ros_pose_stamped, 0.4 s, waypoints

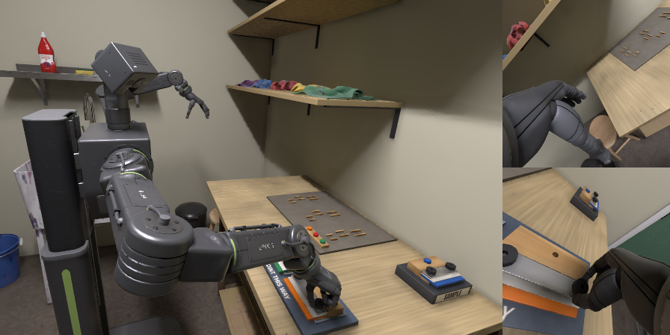R 477 -473 58, 0 -1 -100, 94 -34 0, 15, tips 12 19 105, 13 56 106, 6 37 61, -8 34 54, -18 33 49. L 378 448 373, 0 0 -100, -100 0 0, 81, tips 13 10 103, 18 -89 104, 3 -90 105, -11 -90 102, -24 -88 86. Base. Camera 95 -868 559, 39 87 -31, 92 -39 6
right_pose: {position: {x: 0.4768, y: -0.4733, z: 0.0580}, orientation: {x: 0.819, y: 0.574, z: -0.002, w: 0.002}}
right_gripper: {position: 0.0147}
right_thumb: {thumb_x: 0.0125, thumb_y: 0.0193, thumb_z: 0.1050}
right_index: {index_x: 0.0129, index_y: 0.0559, index_z: 0.1056}
right_middle: {middle_x: 0.0055, middle_y: 0.0373, middle_z: 0.0611}
right_ring: {ring_x: -0.0083, ring_y: 0.0345, ring_z: 0.0544}
right_little: {little_x: -0.0182, little_y: 0.0331, little_z: 0.0492}
left_pose: {position: {x: 0.3782, y: 0.4478, z: 0.3727}, orientation: {x: 0.707, y: -0.707, z: 0.000, w: 0.001}}
left_gripper: {position: 0.0806}
left_thumb: {thumb_x: 0.0126, thumb_y: 0.0104, thumb_z: 0.1033}
left_index: {index_x: 0.0177, index_y: -0.0891, index_z: 0.1042}
left_middle: {middle_x: 0.0034, middle_y: -0.0896, middle_z: 0.1052}
left_ring: {ring_x: -0.0105, ring_y: -0.0901, ring_z: 0.1021}
left_little: {little_x: -0.0236, little_y: -0.0879, little_z: 0.0857}
base: {forward: 0.0000, left: 0.0000, turn_left: 0.000}

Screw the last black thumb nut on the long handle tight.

right_pose: {position: {x: 0.4769, y: -0.4730, z: 0.0583}, orientation: {x: 0.819, y: 0.574, z: -0.002, w: 0.002}}
right_gripper: {position: 0.0137}
right_thumb: {thumb_x: -0.0022, thumb_y: 0.0212, thumb_z: 0.1050}
right_index: {index_x: 0.0264, index_y: 0.0545, index_z: 0.1055}
right_middle: {middle_x: 0.0055, middle_y: 0.0373, middle_z: 0.0612}
right_ring: {ring_x: -0.0083, ring_y: 0.0345, ring_z: 0.0545}
right_little: {little_x: -0.0180, little_y: 0.0331, little_z: 0.0493}
left_pose: {position: {x: 0.3783, y: 0.4479, z: 0.3726}, orientation: {x: 0.707, y: -0.707, z: 0.000, w: 0.002}}
